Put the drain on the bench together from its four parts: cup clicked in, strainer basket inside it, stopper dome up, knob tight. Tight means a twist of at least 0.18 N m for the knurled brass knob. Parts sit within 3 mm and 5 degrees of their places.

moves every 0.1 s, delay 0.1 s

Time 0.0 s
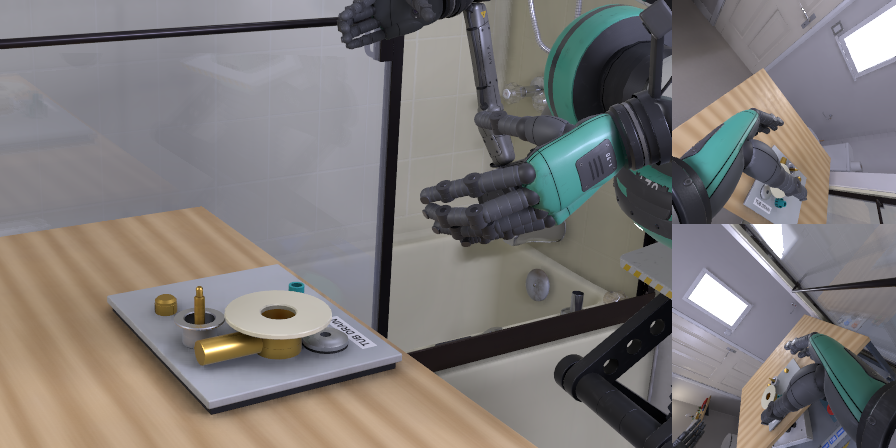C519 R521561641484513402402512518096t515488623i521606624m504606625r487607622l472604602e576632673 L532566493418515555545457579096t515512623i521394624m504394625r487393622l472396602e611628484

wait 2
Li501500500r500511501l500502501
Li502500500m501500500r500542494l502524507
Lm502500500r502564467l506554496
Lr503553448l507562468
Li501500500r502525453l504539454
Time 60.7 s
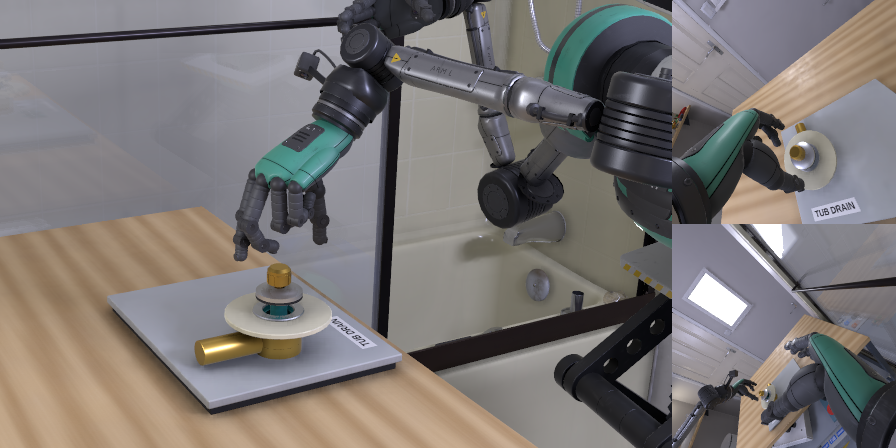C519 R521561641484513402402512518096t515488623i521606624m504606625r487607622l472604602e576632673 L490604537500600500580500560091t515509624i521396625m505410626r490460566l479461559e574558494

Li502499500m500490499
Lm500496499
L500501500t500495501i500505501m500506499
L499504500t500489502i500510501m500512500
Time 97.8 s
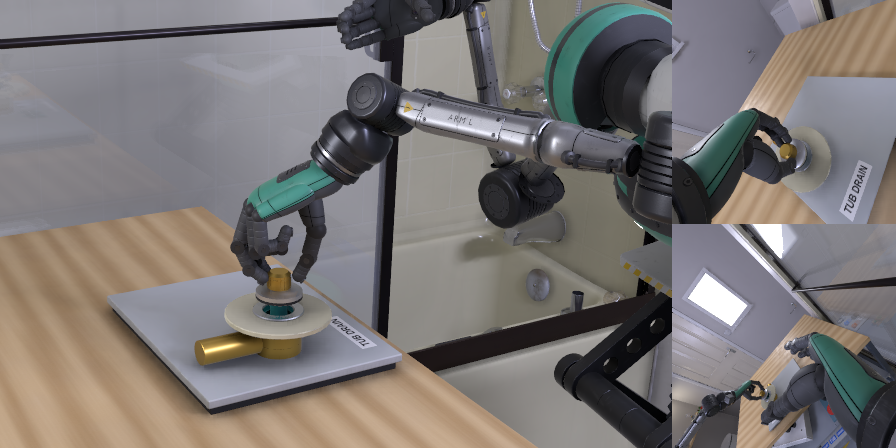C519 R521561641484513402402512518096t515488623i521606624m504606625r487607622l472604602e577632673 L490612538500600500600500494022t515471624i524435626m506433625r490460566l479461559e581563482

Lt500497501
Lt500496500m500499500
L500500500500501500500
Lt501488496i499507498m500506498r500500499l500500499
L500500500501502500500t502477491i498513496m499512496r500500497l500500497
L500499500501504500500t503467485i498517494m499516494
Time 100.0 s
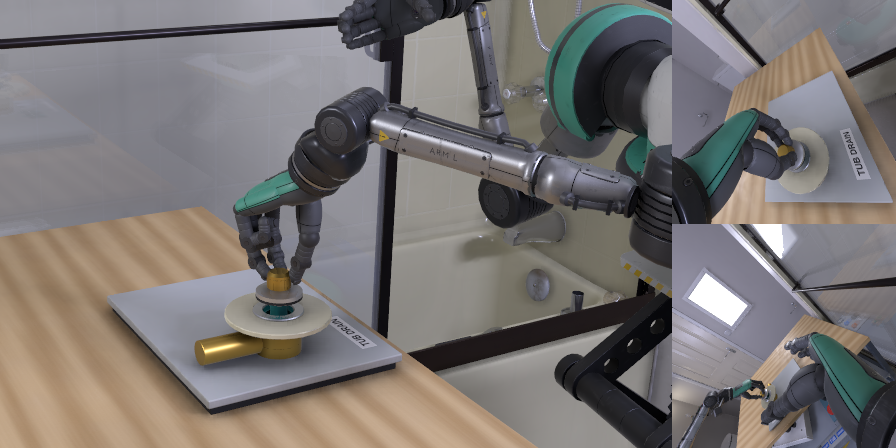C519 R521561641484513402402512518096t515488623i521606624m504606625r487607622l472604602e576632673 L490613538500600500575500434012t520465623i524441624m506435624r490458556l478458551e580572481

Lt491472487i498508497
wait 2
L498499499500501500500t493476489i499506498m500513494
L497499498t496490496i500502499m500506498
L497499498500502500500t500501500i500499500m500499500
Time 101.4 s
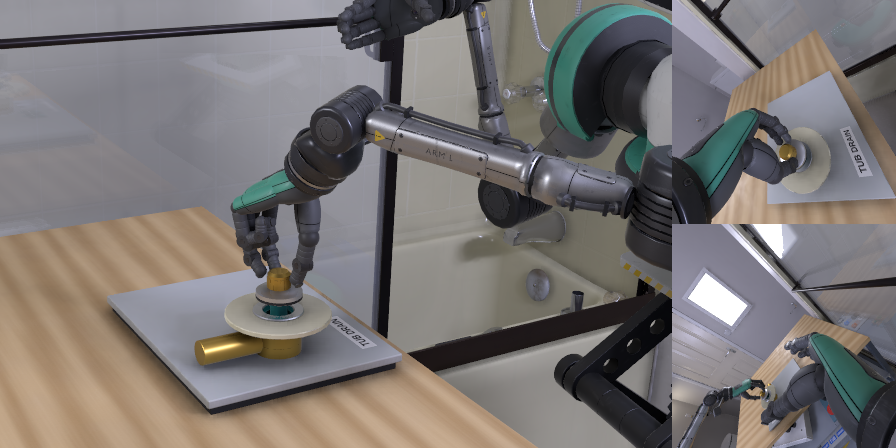C519 R521561641484513402402512518096t515488623i521606624m504606625r487607622l472604602e576632673 L490612538500600500572500431032t516476624i524430625m506429625r490458559l478459554e580572481

L500500499500499500500r500501505
L499500497500497500500l500500502
L499500497500486500500t500499500
L499499498500469500500r500500501
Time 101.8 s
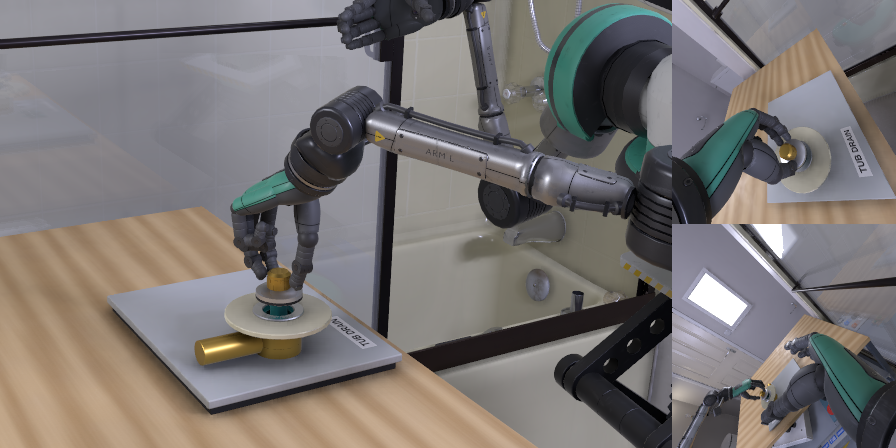C519 R521561641484513402402512518096t515488623i521606624m504606625r487607622l472604602e576632673 L489612537500600500575500433031t515476625i524431625m506431626r490460565l478460558e580571481

L500499500500456500500r500500501l501500501
L501499500500451500500e500475504
L501500501500450500500l500501501
L500499501500449501500l500501501
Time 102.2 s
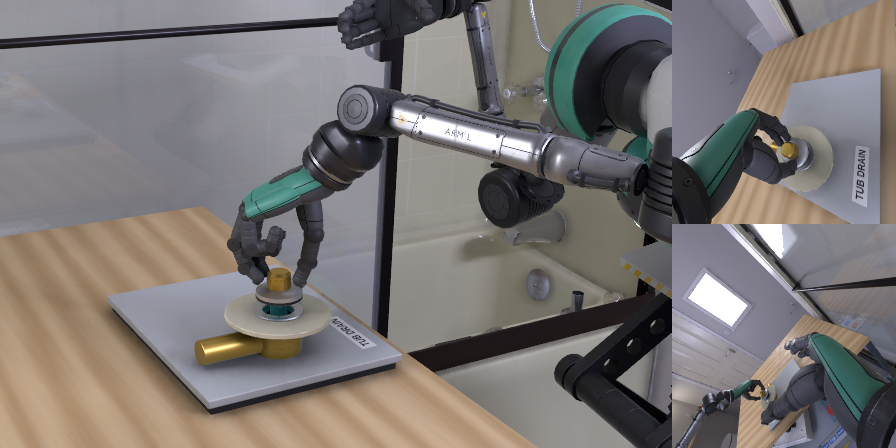C519 R521561641484513402402512518096t515488623i521606624m504606625r487607622l472604602e576632673 L490613537501600500598499478030t515476625i524431625m506431626r490460566l479460559e581565481

L499499501500460501500
L500499501500478500500
hold
hold
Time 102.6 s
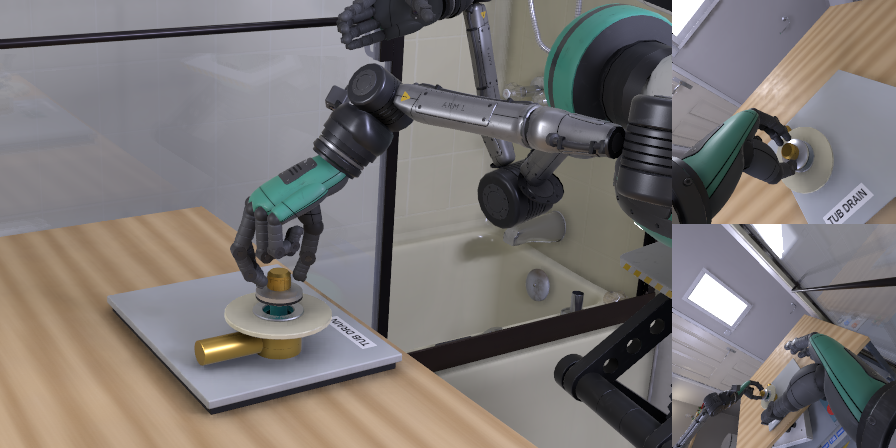C519 R521561641484513402402512518096t515488623i521606624m504606625r487607622l472604602e576632673 L489612537500600500595500531030t515476625i524431625m506431626r490460566l478461560e577561487

hold
Lt500496500i500503500m501503500
Lt500494500i500505500m501506500
L500500500i500505500
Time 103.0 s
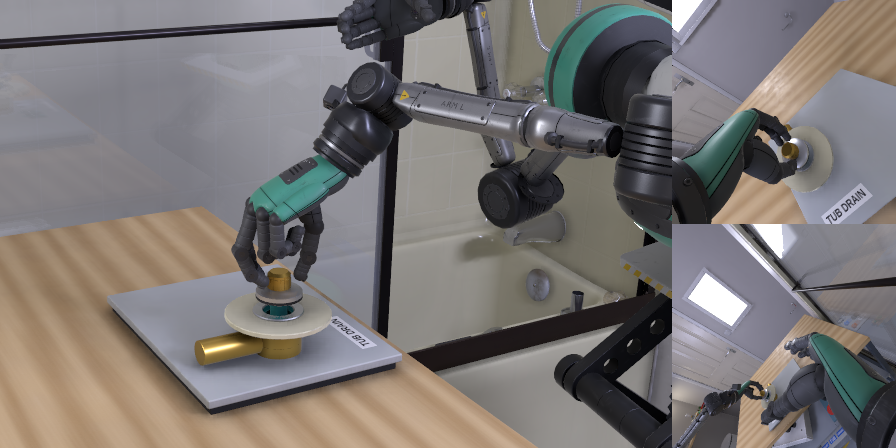C519 R521561641484513402402512518096t515488623i521606624m504606625r487607622l472604602e576632673 L489612537500600500595500532027t515474625i524432625m506432626r490460566l478461560e577561487

Lt500495500i500505500m500506500
Lt500500499i500501500m500503500
L500500500t501484495i499507498m499507497r500500499l501500499
Lt503469488i498515495m499514493r500500497l501500497
Lt505459480i497520492m499519490
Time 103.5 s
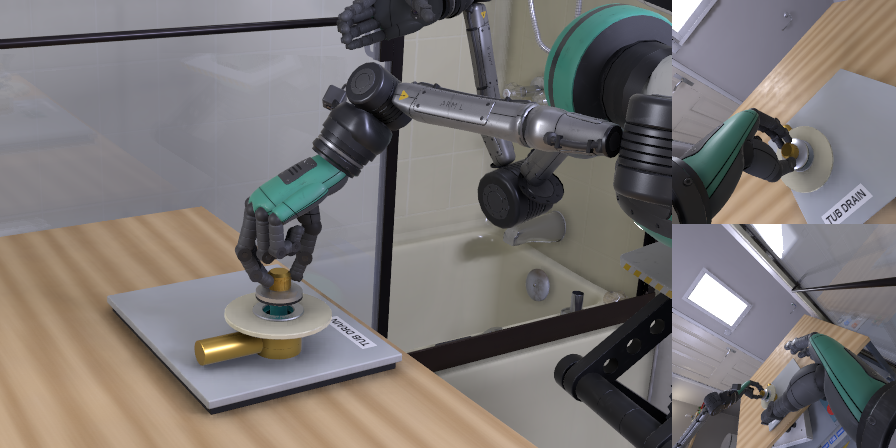C519 R521561641484513402402512518096t515488623i521606624m504606625r487607622l472604602e576632673 L489612537500600500595500532019t515471624i524436625m506437626r490460566l479461559e577561487

Lr500500497
Lt505460480i497521492m498519490r500500497l501500497
hold
L499499500r500500497
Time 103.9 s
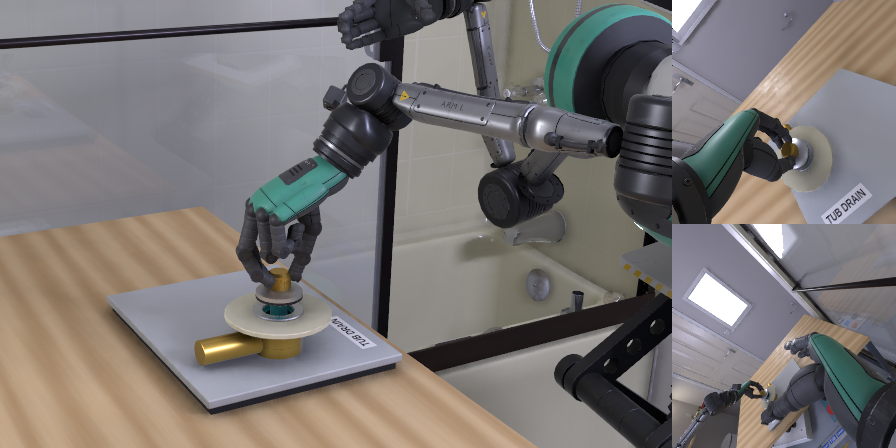C519 R521561641484513402402512518096t515488623i521606624m504606625r487607622l472604602e576632673 L490613537500600500595500532016t515469624i525437625m505439625r490460562l479461555e577561487

Li495521491m502515493r500500497l500500498
hold
Li495522491m503511495r500499497l500499498
hold
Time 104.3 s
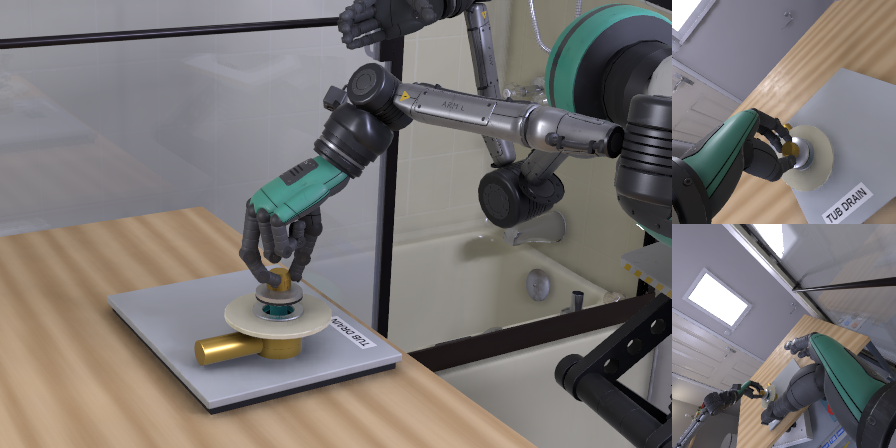C519 R521561641484513402402512518096t515488623i521606624m504606625r487607622l472604602e576632673 L490613536500600500595500532015t517468624i524436626m504442623r490460558l479461553e577561487

hold
L497499502500508500500
L497499502500514500500t501461480i495523490r499499499l500499499e505499494
L498499502500518501500
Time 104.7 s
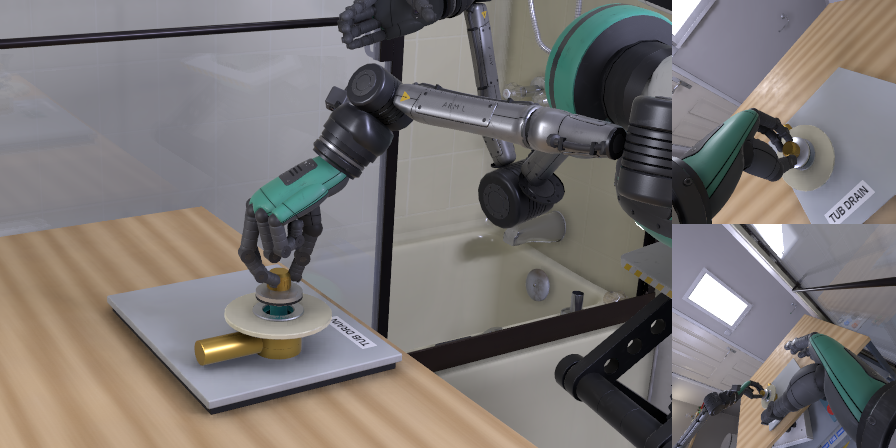C519 R521561641484513402402512518096t515488623i521606624m504606625r487607622l472604602e576632673 L490613536501600500597499523015t518469624i525436626m505443623r490459557l479460552e578561486

L498499503500518501500
L498498503500517501500m500509495r500498499l500499499
L498498504501516500500
L499498505501514500500t514467484i496527489m499508497
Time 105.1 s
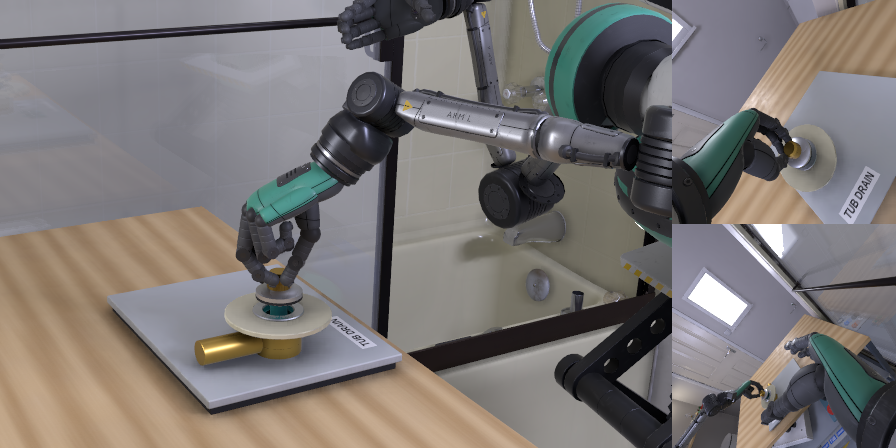C519 R521561641484513402402512518096t515488623i521606624m504606625r487607622l472604602e577632673 L489613535500600499600500504000t505456619i523438625m506446622r490458556l478458551e580562483

L502499505500512500500t512477488i498520492m499515493
Lt511483491m499518491
Lt508485492i496518493m498522489
L506500502501501500500t506485491
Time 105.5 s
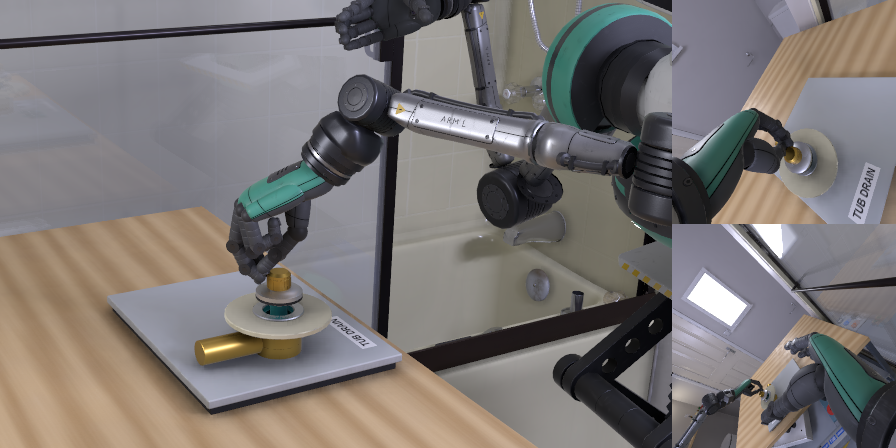C519 R520561641484513402402512518096t515488623i521606624m504606625r487607622l472604602e576632673 L487612537499600499600501491000t513444615i523444624m510439626r490457556l478458550e580563482

Lm495523488
Lt508485490i499520491
L505501499500505499500t508485491m501523487
L505501499500512499500
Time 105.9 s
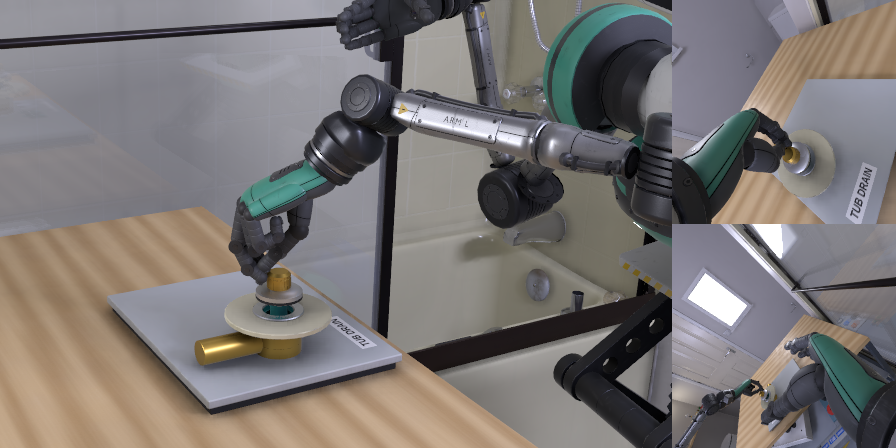C519 R520561641484513402402512518096t515488623i521606624m504606625r487607622l472604602e577632673 L488612537499600500599501488000t513441614i525444625m507440627r490457556l478458550e581564482

L505501499500513499500t506486492m498524487
L504500498499508500500i493517493m499524487
L503498500500497500500t503493496i493517493
Lt503493496i494518493
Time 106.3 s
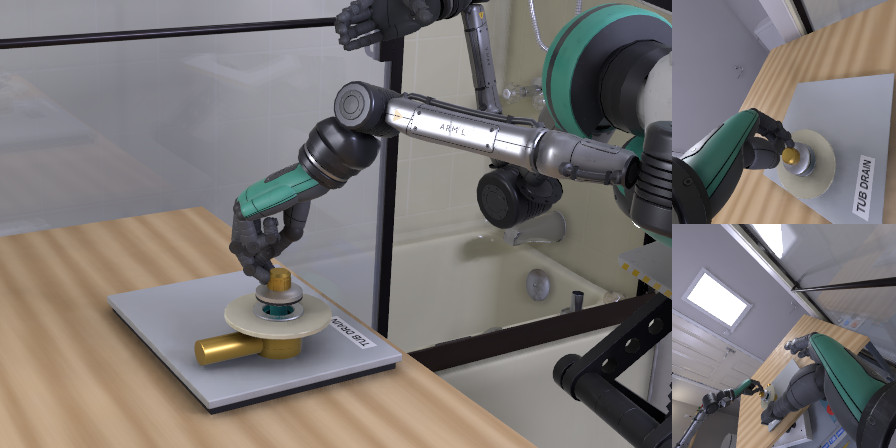C519 R520561641484513402402512518096t515488623i521606624m504606625r487607622l472604602e576632673 L487612538499600500598501479000t515435612i522445625m505446624r490457556l478458550e581565481

Li497520491
L504499498500500500500t503492495m499519489
Li493516491
L506498499500502500500t500497498i495514492m498515491r500499498l500499499
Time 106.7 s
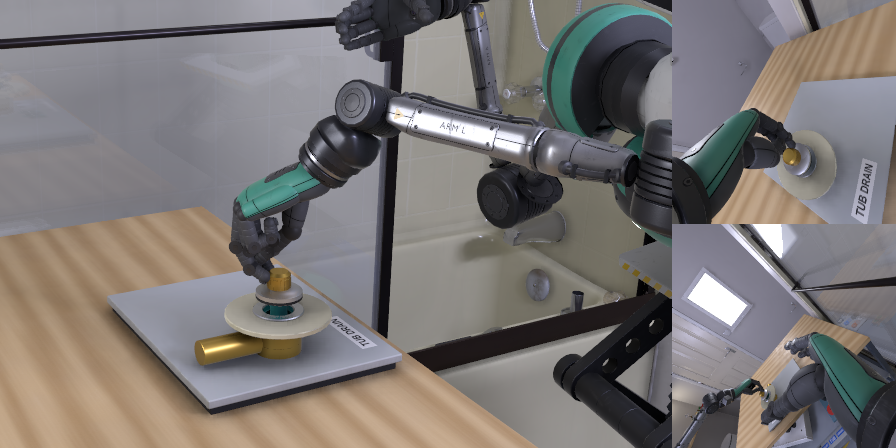C519 R520561641484513402402512518096t515488623i521606624m504606625r487607622l472604602e576632673 L487612537499600501598501481000t517435612i526447625m506447624r490457556l478458550e581565482

L507499498499507500500t500504503i499511494m499511494l500499498
L509499497499511499500t499511507i501507496m499507496r500499498
L511499499500513499500t496518510i496500499m498503498r499499498l500499498
L511499498500512499500t497522510i497498500m501500499r499499499l499500500
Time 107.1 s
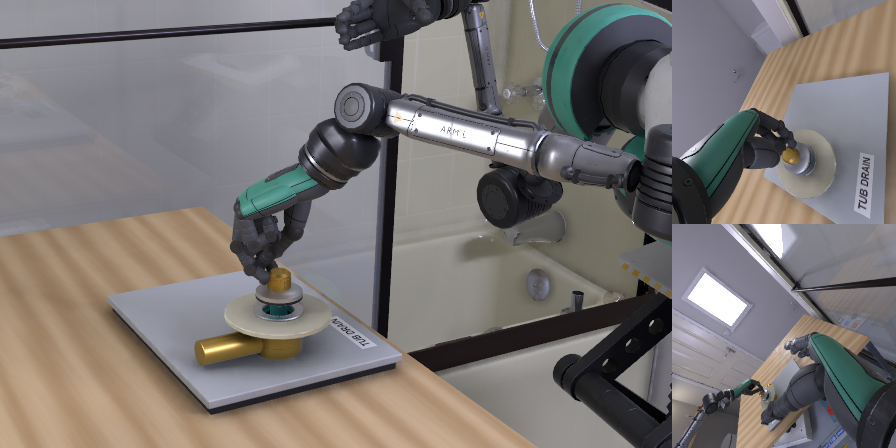C519 R520561641484513402402512518096t515488623i521606624m504606625r487607622l472604602e576632673 L488612538499600500595501469000t516440616i528445624m503444625r490456554l478457548e581567480

L509500497499508499500t498517507i497502499m502504498r500501502l501501503
Lt500503501i496512496m501513494r500501504l501502504
Lt502490493i494520492m500521488
L506501499500500499500t503486489i493523490m500524486
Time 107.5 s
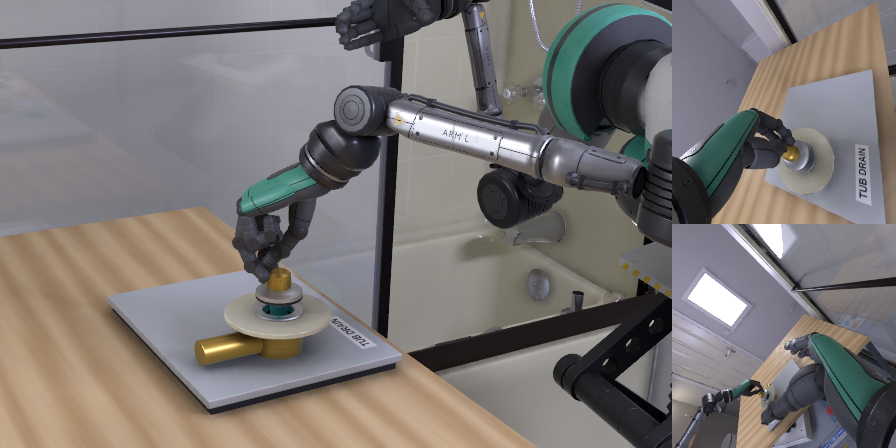C519 R520561641484513402402512518096t515488623i521606624m504606625r487607622l472604602e577632673 L489612537499600500593501463000t517439616i529443625m505442626r490457557l478458552e582567480

Li491521491r500500499
L508500500500506499500t501491493m498523487l500500499
L509500498500513499500t504491494i496525490m499522488
L508500498500512499500
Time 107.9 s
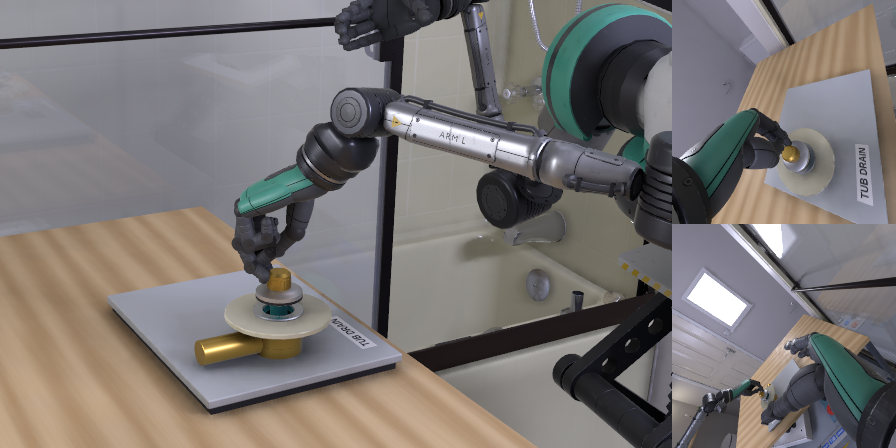C519 R520561642484513402402512518096t515488623i521606624m504606625r487607622l472604602e576632673 L488612538499600500591501458000t514435612i520440626m504444625r490457556l478459551e582568480

Lt505491494i498526489
hold
L510500500500501499500t502492494i493523489
Lt501497498i495520491m499517490r500499498l500499499
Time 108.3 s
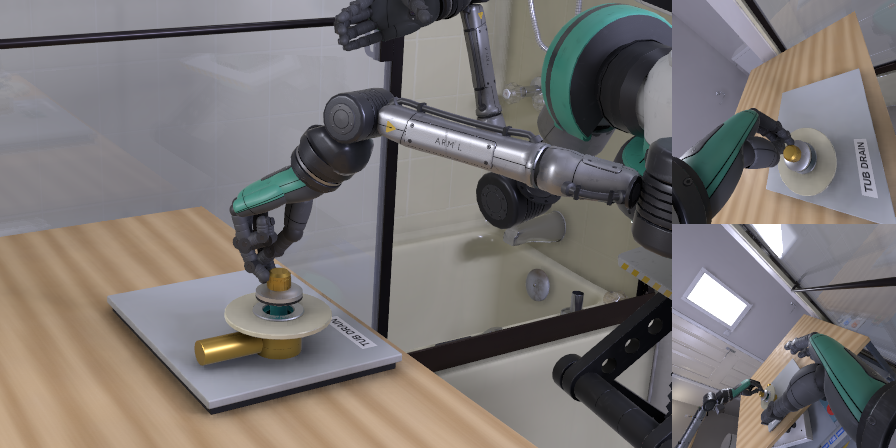C519 R520561641484513402402512518096t515488623i521606624m504606625r487607622l472604602e576632673 L488612537499600500587501451000t516435613i525441626m505445626r490457556l478459551e582569480

Lt500504502i497516492m499513492l500499498
L503498500500500500500t499511506i499512494m499509495r500499498
Lt498518509i498507496m500505497r500499498l500499498
Lt498522510i499502499m503501500r500499499l500499500
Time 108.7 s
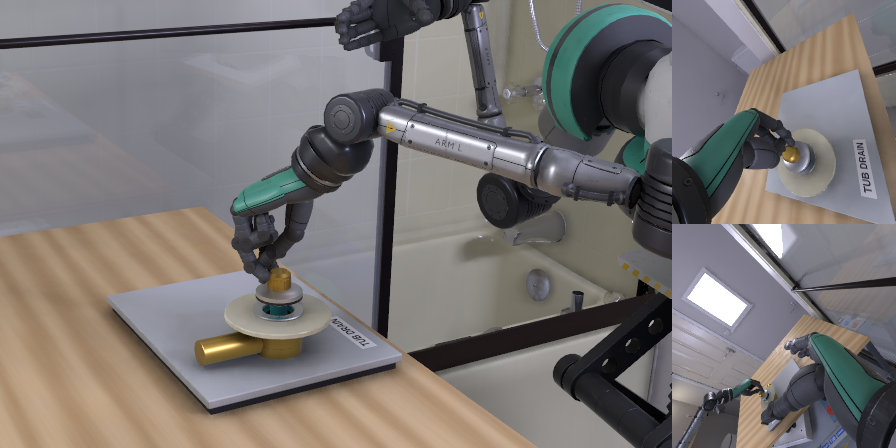C519 R520561641484513402402512518096t515488623i521606624m504606625r487607622l472604602e577632673 L488612538498600500587502451000t515441616i527444624m503447625r490456554l477457549e581570480

Lt498518508i498502499r500501502l501501502
L504498498500500500500m502503499r500501504l502502504
Lt498511505i497507498m501506497r500502505l502502505
L503499499t500497498i496514495m500513492r500501504
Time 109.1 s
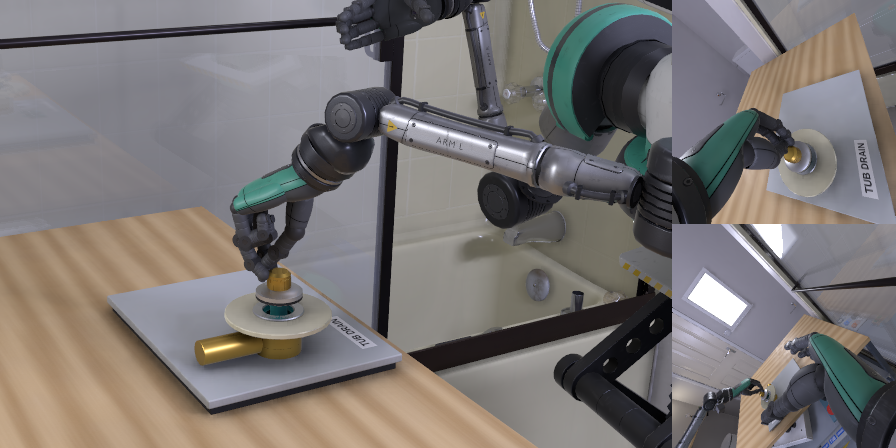C519 R520561641484513402402512518096t515488623i521606624m504606625r487607622l472604602e577632673 L488611537498600500587502451000t517442617i526442625m505445626r490457556l478459551e581569480

L501499500t502484489i494521491m499520487r500500501l500500501
L501496501t502483487i493522490m499520487r500499499l500500499
L502493500t502484489i492519492m499518489r500499498l500499498
L504489499t501491494i493512495m499515491r499499498
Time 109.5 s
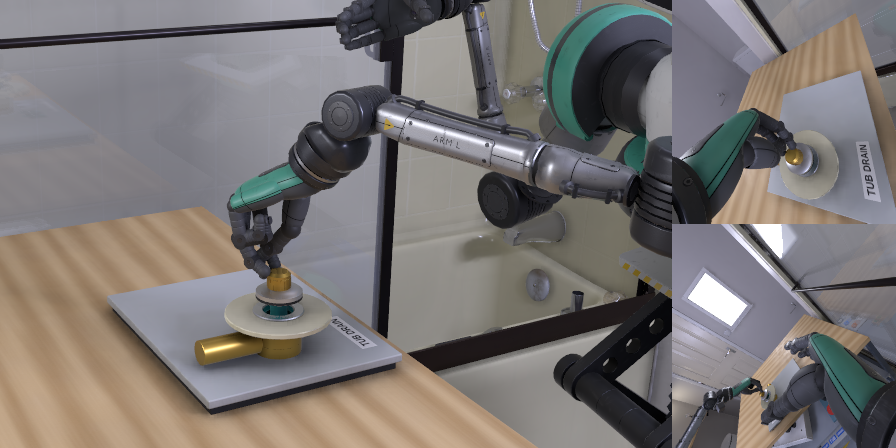C519 R520561641484513402402512518096t515488623i521606624m504606625r487607622l472604602e577632673 L487611538498600500587502451000t516436613i523449623m505450624r490457558l478459553e581569481

L504489499t502496498m500513493
Lt503500500i498512495m500511493r500500499
L502498500t501504503i497509497m500510494r500501501l500501500
Lt501504503i498505498m501505497l500501501
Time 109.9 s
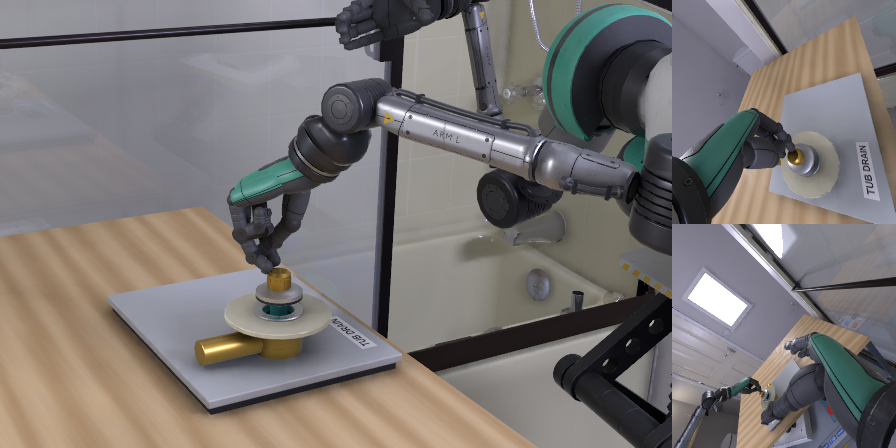C519 R521561641484513402402512518096t515488623i521606624m504606625r487607622l472604602e576632673 L488609537498600501587502451000t514438615i523451623m504456621r490457557l478458552e581569481

Lt502502502i499505497r500501502
L500503500500500499500t500501501m500502498l501500501
Li499505496
Lt499500500m500503497
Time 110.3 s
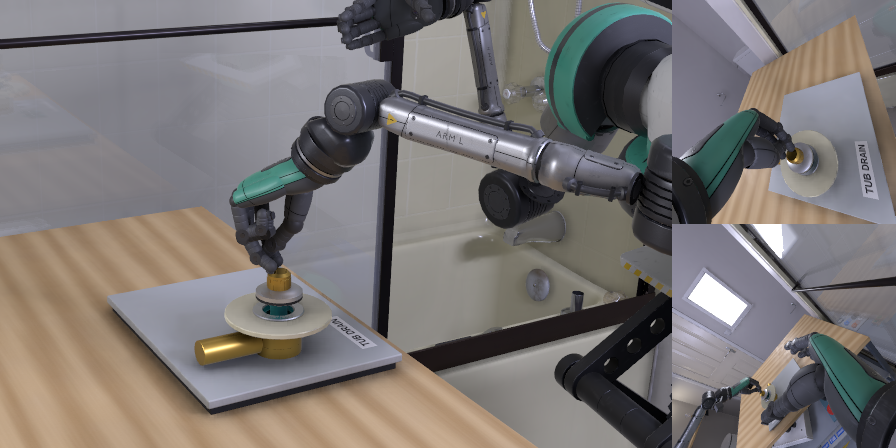C519 R521561641484513402402512518096t515488623i521606624m504606625r487607622l472604602e577632673 L488610537498600501587502451000t516438615i524452622m504455621r490458559l479459553e581569481

L501501500500498500500t499505503i500501498m500500499r500500501l500500501
L501499500500496500500t498521509i502490502m501487503r500501503l501502502
L501497500500492500500t497538511i502477503m500477504r500501505l501502504
L500496500500488500500t497540511i503475503m500476504r500500504l500501503
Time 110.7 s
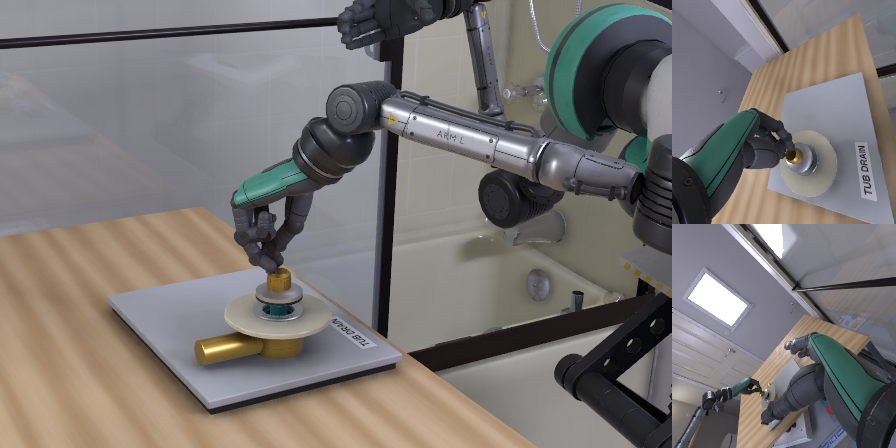C519 R521561641484513402402512518096t515488623i521606624m504606625r487607622l472604602e577632673 L488610538498600501589502454000t516440617i525449621m504452621r490459561l479460554e581569481

L500496500500485499500t496539509i502479502m499478504r500499503l500500502
L501497500500483499500t498523502i500491500m501489501r500500502l500500502
L501497500500482500500t500509500i498498501
L502497500500481500500t501501499m502499500l500500502e498489504
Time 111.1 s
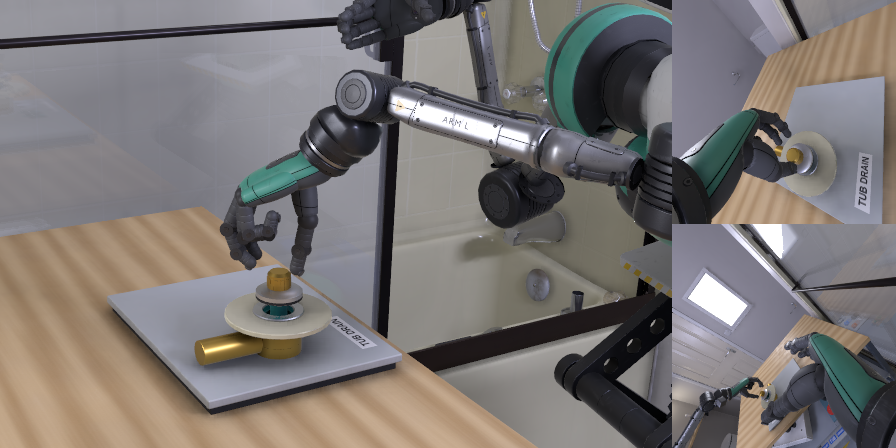C519 R521561641484513402402512518096t515488623i521606624m504606625r487607622l472604602e577632673 L488608537499600501597501475039t512480626i527426623m505427625r490459565l479461558e581566481

L502497501500481500500r500501501
L501496500500481499500t501498499
L501496500500481499500t501499499i499501500
L502497500500481499500
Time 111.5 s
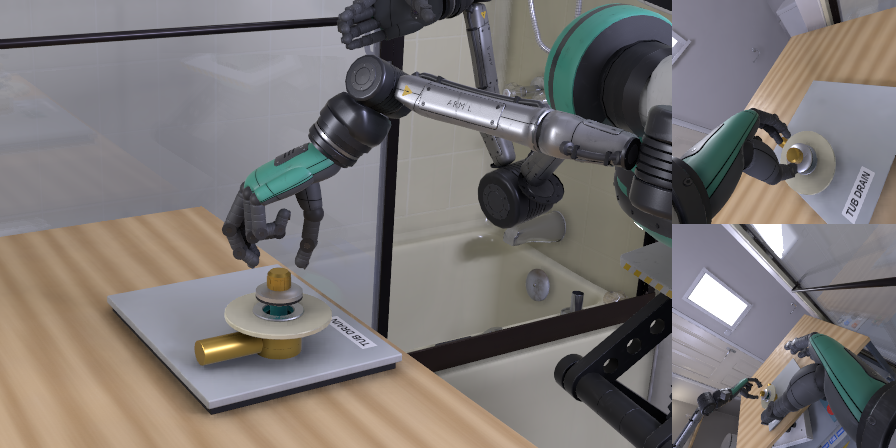C519 R521561641484513402402512518096t515488623i521606624m504606625r487607622l472604602e576632673 L488607537500600501600500501038t513480625i525426625m506427625r490460566l478461559e580563483

L502498501499483500500t501500500
L502499500499484500500i499501501m500501501e495493509
L501499500500487499500t501499500
L501498500500490499500
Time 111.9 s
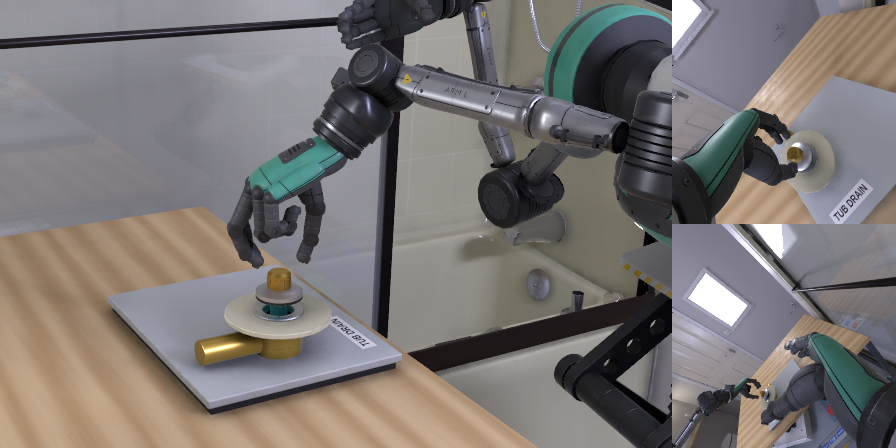C519 R521561641484513402402512518096t515488623i521606624m504606625r487607622l472604602e576632673 L489607537500600500596500527037t514479625i524427625m506428625r490460566l478461559e578559487

L501499500500494500500
hold
hold
hold
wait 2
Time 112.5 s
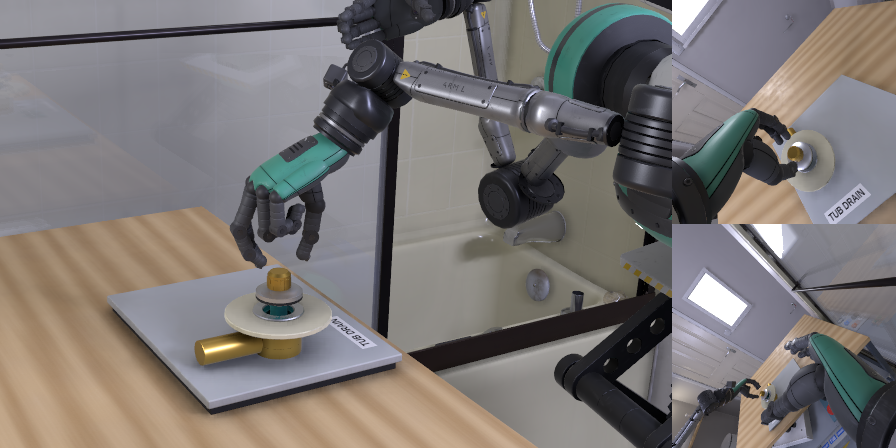C519 R521561641484513402402512518096t515488623i521606624m504606625r487607622l472604602e576632673 L489607538500600500595500532036t515479625i524428626m506428626r490460566l478461559e577559488

L501500499
hold
L501500500
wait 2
L500501500
L500503500
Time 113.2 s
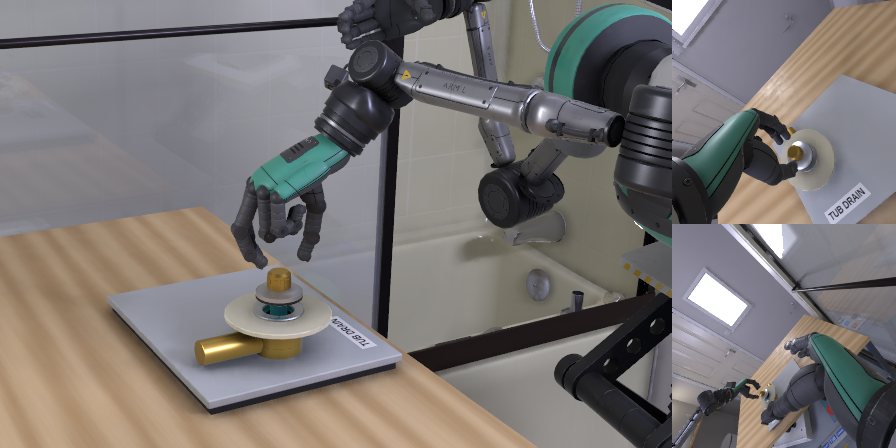C519 R521561641484513402402512518096t515488623i521606624m504606625r487607622l472604602e576632673 L490607537500600500595500532036t515478625i524428626m506428626r490460566l478461559e577559488

L499507500
L499510500
L500513500
L500512500
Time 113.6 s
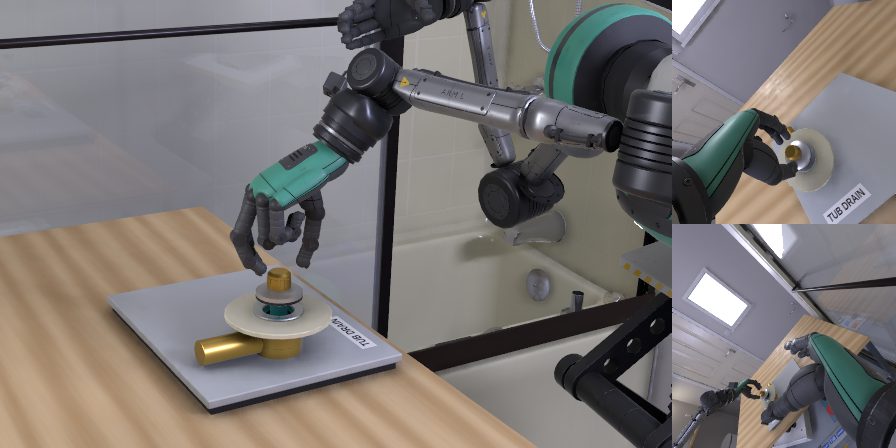C519 R521561641484513402402512518096t515488623i521606624m504606625r487607622l472604602e576632673 L489609537500600500595500532036t515478625i524428626m506428626r490460566l478461559e577560488

L500509500e500501500
L500504500
hold
hold
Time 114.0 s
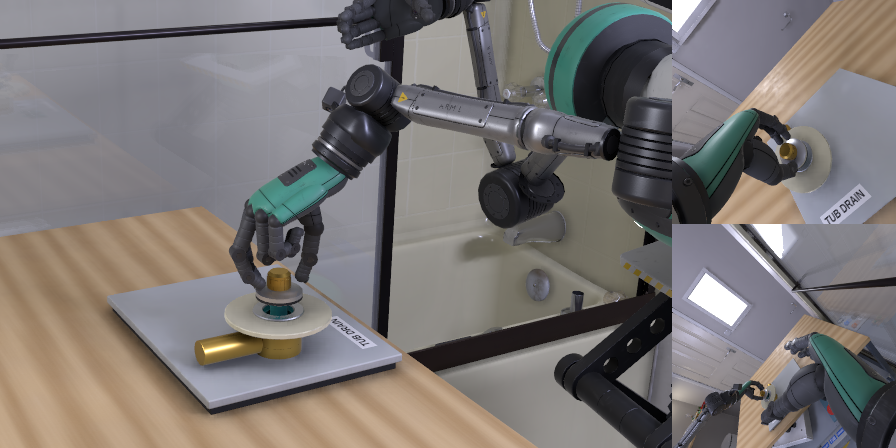C519 R521561641484513402402512518096t515488623i521606624m504606625r487607622l472604602e577632673 L489613537500600500595500532036t515478625i524428626m506428626r490460566l478461559e577561488

hold
Lt500496500i500503500m500503500
L500500500t500494500i500506500m500506500
hold
Lt500495500i500506500m500506500
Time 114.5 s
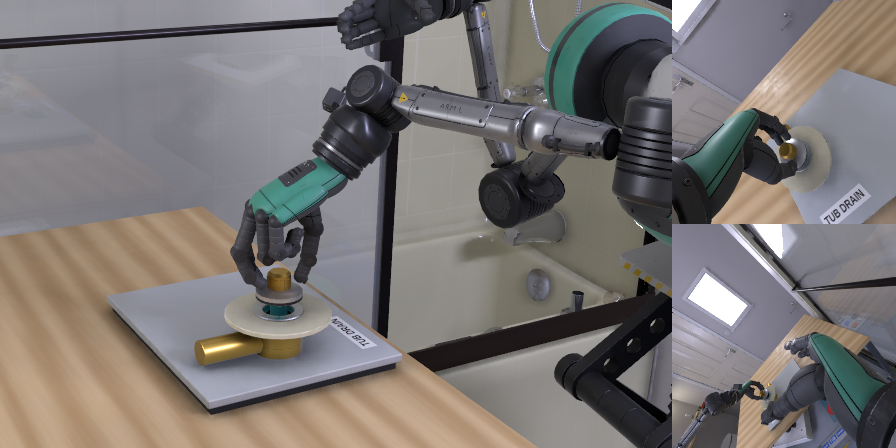C519 R521561641484513402402512518096t515488623i521606624m504606625r487607622l472604602e577632672 L489613537500600500595500532028t515474625i524432626m506432626r490460566l478461559e577561488

Lt500495500i500506500m500506500
Lt500495500i500506500m500506500
Lt500500499i500506500m500501500
Lt501492498i499504499m500505498
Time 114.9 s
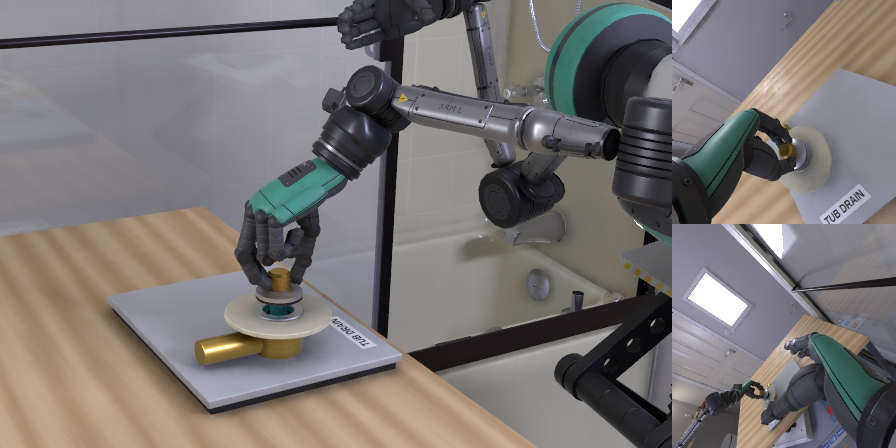C519 R521561641484513402402512518096t515488623i521606624m504606625r487607622l472604602e577632673 L489613537500600500595500532020t515471625i524437626m506436627r490460566l478461559e577561488

Lt502479493i498509496m500510495r500500498l501500498
Lt501489498i499504498m500505498r500500499l500500499
L501499500500501500500t500501501i500499501m500499501r500500501l500500501
L500499500500502500500t500503501i500498501m500498501r500500501l500500501
Lt500503500i500498500m500498500l500500501
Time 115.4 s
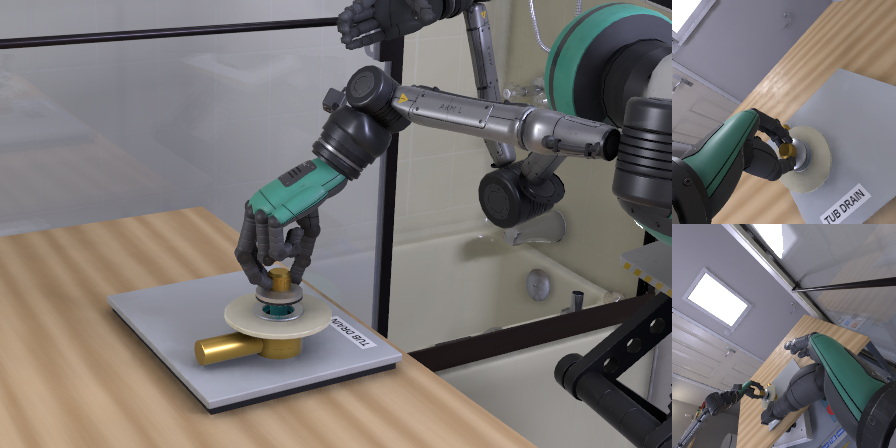C519 R521561641484513402402512518096t515488623i521606624m504606625r487607622l472604602e577632673 L489613537500600500595500530021t515472625i524436626m506435627r490460566l478461559e577561487

L500500500500502500500t500503500i500498500m500498500
Lt500504500i500497500m500497500
L501499499500501500500t500506500i500492500m500493500
Lt500504499i500494499m500495499
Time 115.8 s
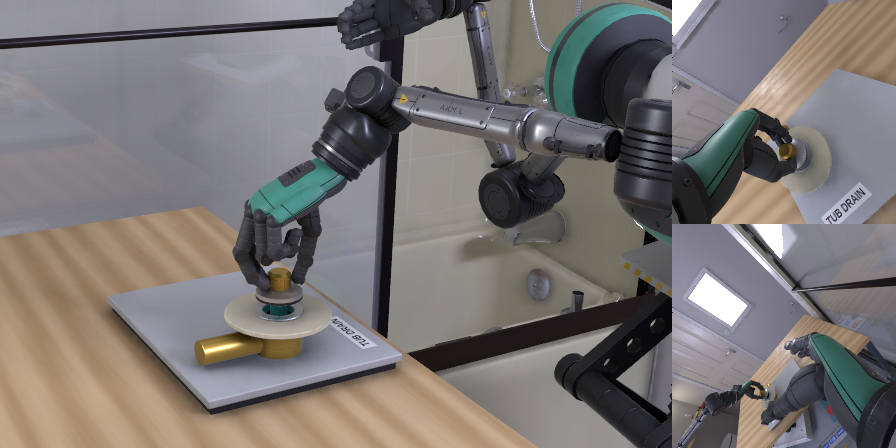C519 R521561641484513402402512518096t515488623i521606624m504606625r487607622l472604602e577632673 L489613537500600500596500529029t515476625i524433626m506431627r490460566l478461559e577562487

L500499500t500502499m500497499
Lm500500499
hold
Lt500496500i500503500m500503500
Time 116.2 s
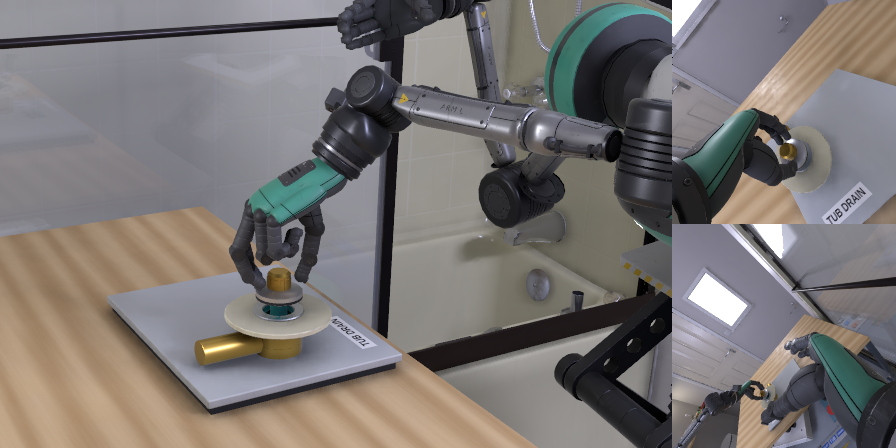C519 R521561641484513402402512518096t515488623i521606624m504606625r487607622l472604602e577632673 L489613537500600500596500528034t515478624i524429625m506429625r490460566l478461559e577562487

L501500500t500495500i500505500m500505500
Lm500505500
Lt500496500i500505500m500505500
Lt500496500i500505500m500505500
Li500505500m500505500
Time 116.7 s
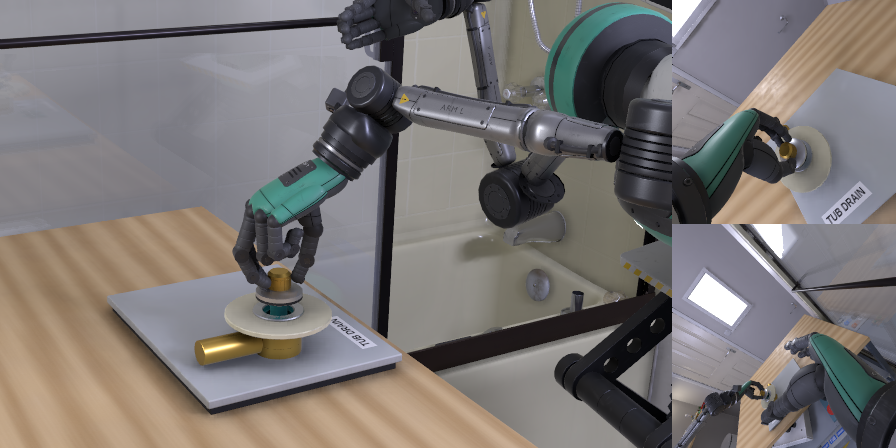C519 R521561641484513402402512518096t515488623i521606624m504606625r487607622l472604602e577632673 L489613537500600500596500528024t515473624i524434625m506434625r490460566l478461559e577562487

Lt500499500i500505500m500501500
Lt500494498i499503499m500504498
Lt502481494i498508497m499510496r500500498l501500498
Lt503471489i498513495m499515493r500500497
Lt502478492i498511496m499512495l501499497
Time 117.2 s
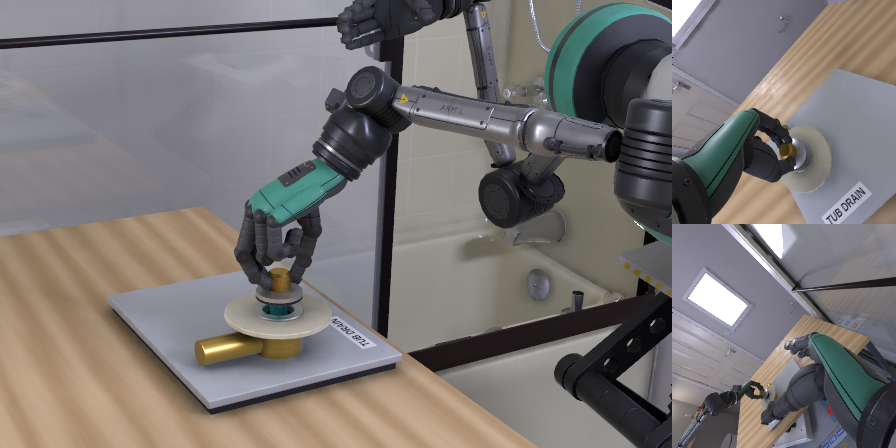C519 R521561641484513402402512518096t515488623i521606624m504606625r487607622l472604602e577632673 L489613537500600500596500528017t515469624i524438625m506437625r490460564l479461558e577562487

Lt502478492m500512495r500500497
Lr500500497l501500498
Ll500500498
Lr500500497l500500498
hold
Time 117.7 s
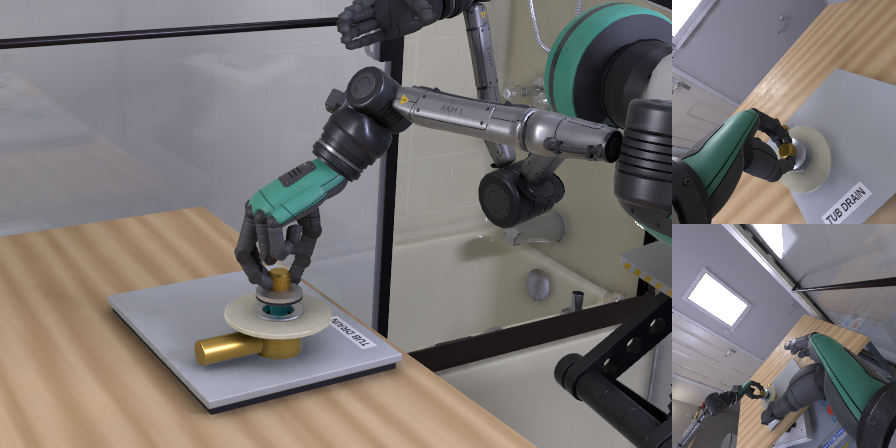C519 R521561641484513402402512518096t515488623i521606624m504606625r487607622l472604602e577632673 L489613537500600500596500528017t515469624i523438625m507437625r490460560l479460554e577562487

Lr500499497l500499498
hold
hold
Lr499499498l500499498
L501498500
hold
Lt501478492r500498499
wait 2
L501498500500501500500
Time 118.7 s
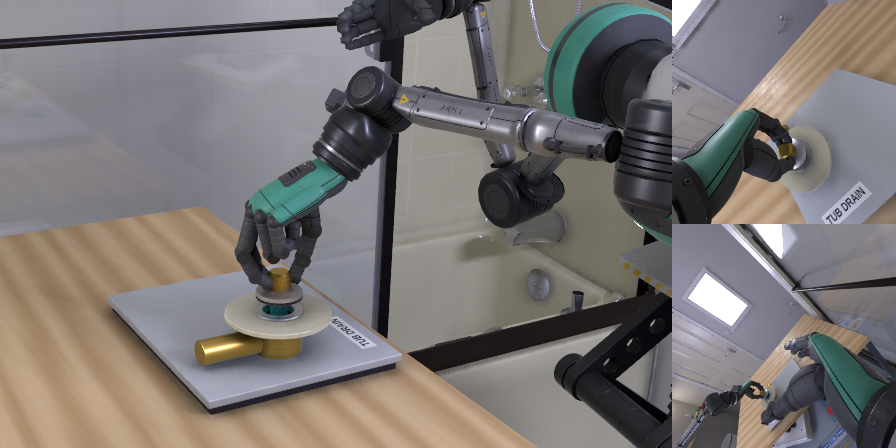C519 R521561641484513402402512518096t515488623i521606624m504606625r487607622l472604602e577632673 L489613537500600500596500528017t515469624i523438625m507437625r490457556l478458551e577562487

L501498500500502500500
L501498500500503500500
L501498500500505500500
L501498500500510500500
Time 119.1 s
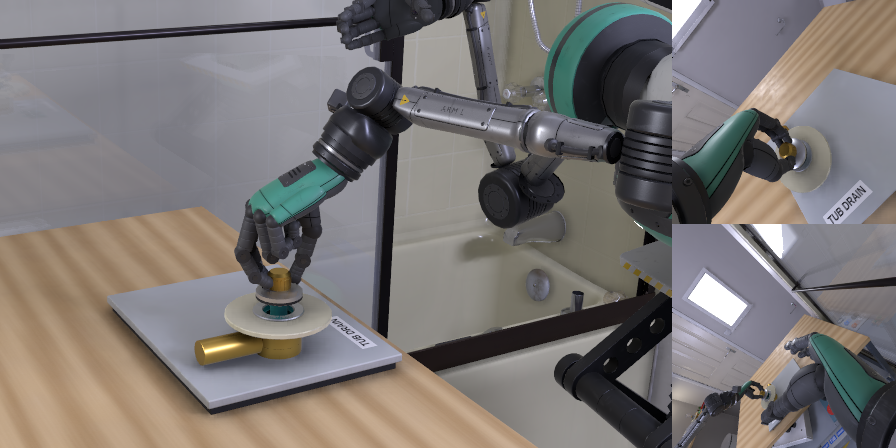C519 R521561641484513402402512518096t515488623i521606624m504606625r487607622l472604602e577632673 L489613537500600500597500525017t516469624i523438625m507437625r490457556l478458551e577562486

L501498500500515500500t501477491i499512496m499513494
L501498500500518500500t500473490i498514496m499514494
L501498500500520500500t500471488i498516495m499515493
L501498500500520500500t498469487i497517494
